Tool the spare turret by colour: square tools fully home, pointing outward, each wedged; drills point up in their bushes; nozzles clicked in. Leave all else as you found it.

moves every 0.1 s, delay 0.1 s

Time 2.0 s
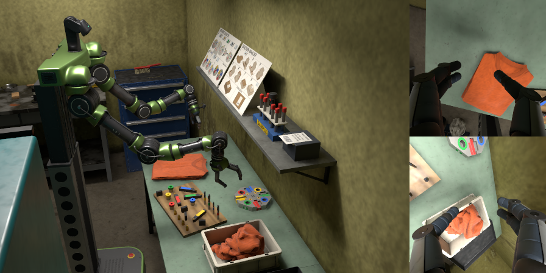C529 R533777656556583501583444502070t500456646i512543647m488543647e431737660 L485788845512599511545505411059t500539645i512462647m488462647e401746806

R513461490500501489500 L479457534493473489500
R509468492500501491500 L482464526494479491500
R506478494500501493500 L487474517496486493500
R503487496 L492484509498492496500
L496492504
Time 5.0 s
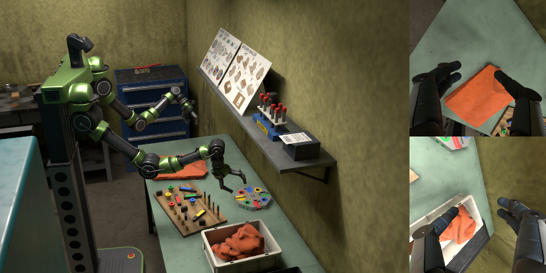C529 R538784652568574500574432501070t500456646i512543647m488543647e431757658 L477793859524597508574487434059t500539645i512462647m488462647e391770811

R499524500e502524500 L499523499e502524501
R499523500e502524500 L499523500e502524501
R499520500e502523500 L498520500e502524501
R499514499e503518500 L498514500e502519501
L499506499
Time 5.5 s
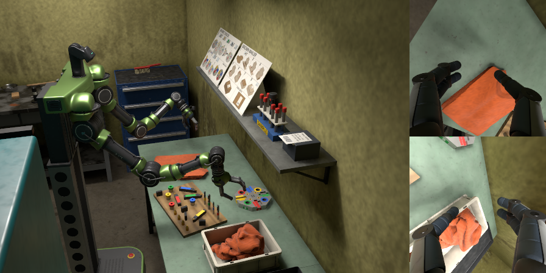C529 R538795652568574500574432501070t500456646i512543647m488543647e431769658 L477804859524597508574487434059t500539645i512462647m488462647e391781811

hold
R498500499
hold
hold
hold
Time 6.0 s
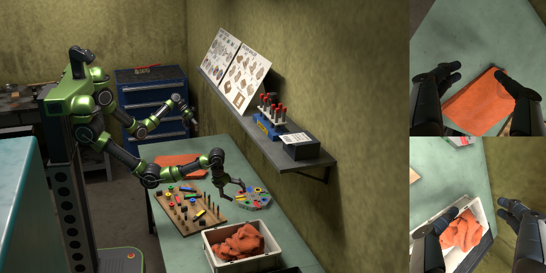C529 R538796652568574500574432501070t500456646i512543647m488543647e432771658 L477805859524597508574487434059t500539645i512462647m488462647e391784811

hold
B500501495
B499503488
B499506480
B499508473
B499510465
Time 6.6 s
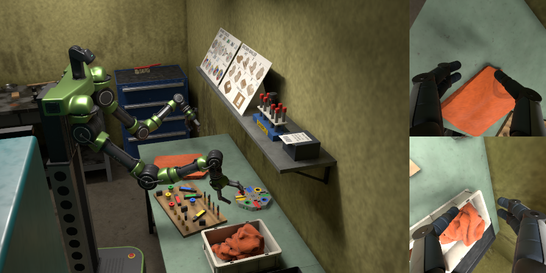C529 R535796644567574497574433498070t500456646i512543647m488543647e429771656 L483805854525597507571487431059t500539645i512462647m488462647e394784810

L499500500 B498512458
B498514452
B498515446
B498517440
B498519434
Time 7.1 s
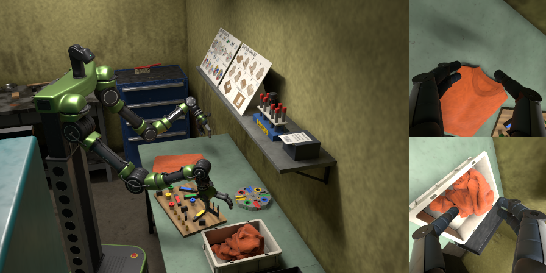C529 R517796617566574485572433485070t500456646i512543647m488543647e417771648 L504805833525597503557487419059t500539645i512462647m488462647e407784806

B498520429
B498520426
B498521423
B497523421
B497523419
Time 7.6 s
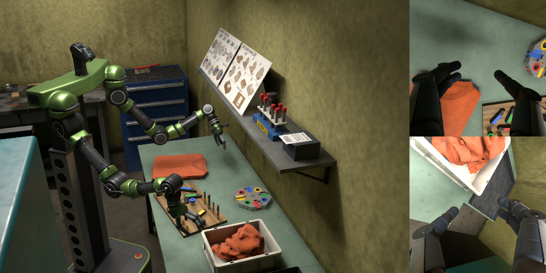C529 R481796582559574467565433465070t500456646i512543647m488543647e394771639 L528805792525597496532487406059t500539645i512462647m488462647e428784794

B498523418
B498523417
B497523418
B497523420
B498522422
